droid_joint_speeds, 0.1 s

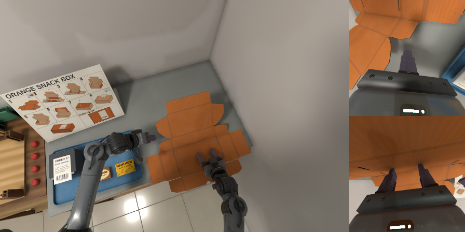R joints -25 -7 3 96 -25 -26 -17, 389 -113 21, 66 38 -65, -50 87 0, 59. L joints -14 2 11 102 -60 -46 72, 401 159 75, 42 -47 -78, -23 77 -60, 0. Torso joints 595. Base. Head 12 68. Camera 216 12 883, 37 8 -93, 21 -98 0

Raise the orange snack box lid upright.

[0.00, 0.00, 0.00, 0.00, 0.00, 0.00, 0.00, 0.37, 0.00, 0.00, -0.01, -0.04, 0.05, 0.00, -0.03, 1.00, 0.000, 0.000, 0.000, 0.00, 0.00, 0.00]
